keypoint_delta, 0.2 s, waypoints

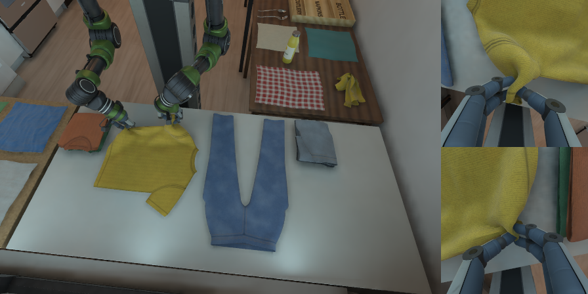R -383 788 532, 0 99 15, -97 -4 25, 0, tips 0 -6 141, 12 6 144, -12 6 144. L -178 753 546, 2 99 15, -100 4 -9, 0, tips 0 7 143, 12 -8 145, -12 -7 145. Base. Camera 838, 3 88 48, 100 -3 0

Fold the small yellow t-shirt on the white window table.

R501510518500501489499501488t500520488i500482491m500483492 L504521532497500487497501486t500492496i500509496m500507497
